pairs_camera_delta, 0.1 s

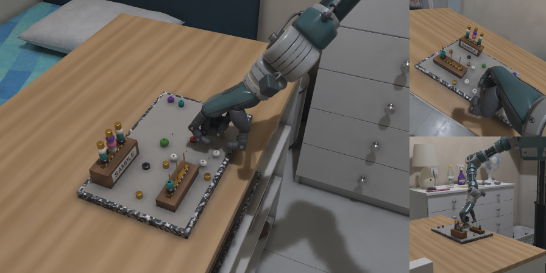R 26 24 769, -7 89 45, -96 -19 22, 18, tips 17 24 106, 17 70 108, 6 43 74, -10 41 66, -22 39 59. Base. Camera 571, -1 -73 -68

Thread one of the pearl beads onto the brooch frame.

position x=-3 y=+8 z=+4 rotation rx=+0.1 ry=+0.0 rz=+0.0 grip=-7 thumb thumb_x=+1 thumb_y=+5 thumb_z=+0 index index_x=+1 index_y=-5 index_z=-1 middle middle_x=+0 middle_y=+0 middle_z=+0 ring ring_x=+0 ring_y=+0 ring_z=-1 little little_x=+0 little_y=+0 little_z=+0 | base forward=+0 left=+0 turn_left=+0.0
